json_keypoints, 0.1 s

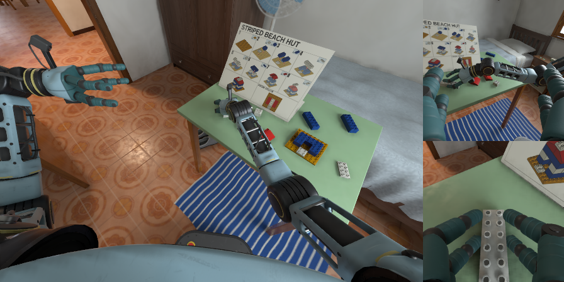R 704 19 753, 78 27 -56, 32 -95 0, 23, tips 19 -20 130, 19 19 130, -19 22 131, -19 -22 131. L 431 281 1030, 29 -95 -13, -93 -31 21, 112, tips 19 66 131, 19 -66 131, -19 -66 131, -19 66 131. Base. Camera 125 11 1260, 58 7 -82, 12 -99 0
{"right": {"points": [610.3, -13.2, 820.5, 697.3, 39.0, 753.0, 711.1, -1.2, 753.0], "thumb": [18.6, -19.9, 130.5], "index": [18.6, 18.9, 130.3], "middle": [-18.6, 22.2, 130.9], "ring": [-18.6, -22.1, 131.2]}, "left": {"points": [397.0, 395.3, 1045.0, 370.2, 261.1, 1043.4, 492.4, 301.6, 1015.9], "thumb": [18.6, 66.1, 131.0], "index": [18.6, -66.1, 131.0], "middle": [-18.6, -66.1, 131.0], "ring": [-18.6, 66.2, 131.0]}, "base": [0.0, 0.0, 0.000]}

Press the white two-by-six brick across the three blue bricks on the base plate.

{"right": {"points": [610.3, -13.2, 820.5, 698.6, 35.1, 753.0, 709.7, 2.6, 753.0], "thumb": [18.6, -20.9, 131.4], "index": [18.6, 20.9, 131.3], "middle": [-18.6, 21.3, 130.9], "ring": [-18.6, -21.1, 131.2]}, "left": {"points": [396.8, 395.3, 1045.2, 370.1, 261.1, 1043.4, 492.3, 301.7, 1015.9]}, "base": [-0.1, 0.0, 0.000]}
